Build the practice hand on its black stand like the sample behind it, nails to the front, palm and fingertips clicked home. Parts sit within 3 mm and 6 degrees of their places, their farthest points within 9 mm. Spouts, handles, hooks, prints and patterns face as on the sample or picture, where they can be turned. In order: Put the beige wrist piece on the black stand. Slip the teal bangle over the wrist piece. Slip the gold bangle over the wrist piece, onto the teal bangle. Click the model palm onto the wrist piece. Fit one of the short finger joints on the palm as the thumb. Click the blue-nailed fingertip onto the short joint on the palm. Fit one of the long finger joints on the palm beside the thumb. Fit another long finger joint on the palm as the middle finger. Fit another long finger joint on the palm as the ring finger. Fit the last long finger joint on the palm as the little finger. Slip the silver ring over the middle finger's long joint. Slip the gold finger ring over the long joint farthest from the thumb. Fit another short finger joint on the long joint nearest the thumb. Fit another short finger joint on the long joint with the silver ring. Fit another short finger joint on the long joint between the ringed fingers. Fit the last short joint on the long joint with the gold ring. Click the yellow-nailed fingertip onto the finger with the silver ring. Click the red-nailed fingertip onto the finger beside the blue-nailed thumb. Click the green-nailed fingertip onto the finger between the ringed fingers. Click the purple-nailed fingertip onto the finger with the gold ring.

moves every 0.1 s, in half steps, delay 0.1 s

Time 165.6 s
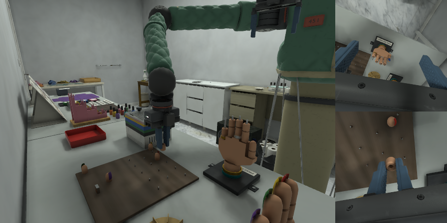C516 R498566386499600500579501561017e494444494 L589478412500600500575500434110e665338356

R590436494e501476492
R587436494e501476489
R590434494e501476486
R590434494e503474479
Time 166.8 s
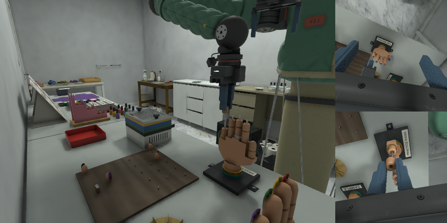C516 R545535383499600500579501561017e496428486 L589478412500600500575500434110e665338356

hold
hold
R506504500
R507514499
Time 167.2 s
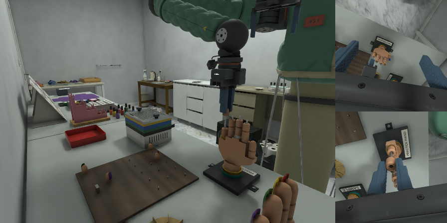C516 R545537383500600500579500561017e496429486 L589478412500600500575500434110e665338356

R504522499
R502526499
R503530500
R504532502
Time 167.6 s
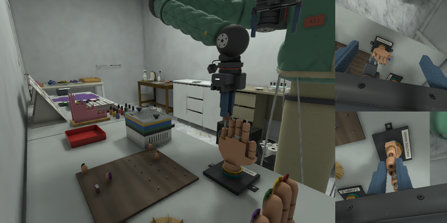C516 R546541383499600500579501561017e495432485 L589478412500600500575500434110e665338356

R504524502
R503514500e501512489
R503504500e501502489
hold
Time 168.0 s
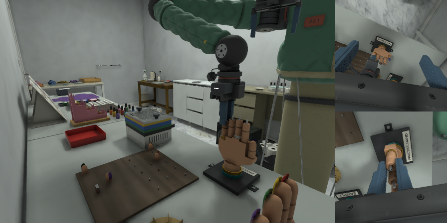C516 R546547383500600500579500561017e495435483 L589478412500600500575500434110e665338356

hold
hold
hold
R503498500500500500515
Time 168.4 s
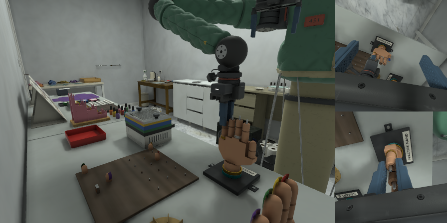C516 R546547383500600500579500561017e495434483 L589478412500600500575500434110e665338356

hold
hold
R506496500
R506492500
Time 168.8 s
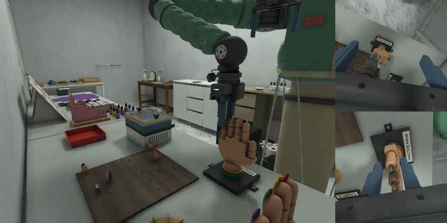C516 R546547383500600500579500561032e495434483 L589478412500600500575500434110e665338356

R503476500
R495456504
R476442515503500500500
R455448528504500502500
